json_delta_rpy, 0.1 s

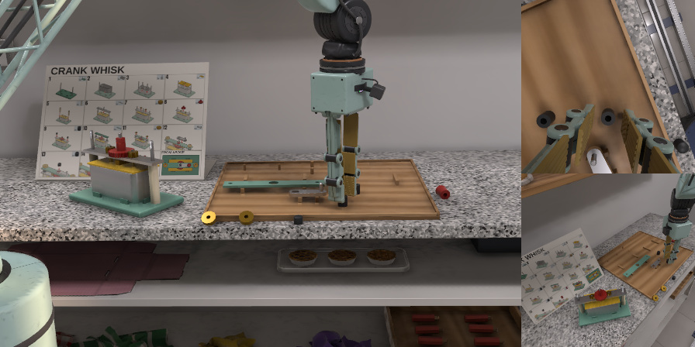R -39 -764 48, 0 0 -100, -34 94 0, 40. Base. Camera -1131 209 492, 79 -55 -27, -58 -81 -3

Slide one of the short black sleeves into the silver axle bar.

{"arm": {"position": {"x": 0.1, "y": -0.1, "z": -4.0}}}
